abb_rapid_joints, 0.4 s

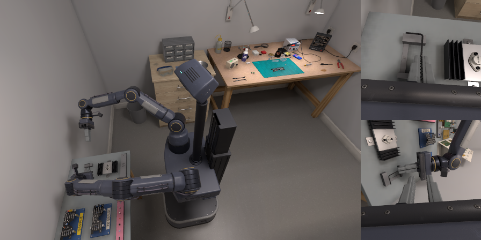R joints 14 51 10 48 31 88 -11, 624 -160 204, -1 87 -50, -1 50 87, 20. L joints -2 73 13 42 14 63 89, 667 -33 35, 0 -72 -70, -100 -1 0, 2. Torso joints 445. Base. Camera 179 595 1150, -11 -65 -75, -98 18 0
T_ROB_R: MoveAbsJ [14.4,51.3,10.5,47.7,31.4,88.0,-10.9], vmax, fine, tool0;
T_ROB_R: g_MoveTo 20.5;
T_ROB_L: MoveAbsJ [-1.9,73.1,13.4,41.9,14.3,63.2,89.4], vmax, fine, tool0;
T_ROB_L: g_MoveTo 2.2;
Set_torso [445.1];
Set_base [0.0,0.0,0.0];

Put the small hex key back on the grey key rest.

T_ROB_L: MoveAbsJ [-1.8,74.5,13.0,41.5,14.1,62.2,88.9], vmax, fine, tool0;
T_ROB_L: g_MoveTo 0.2;
Set_base [-0.1,-0.1,0.0];
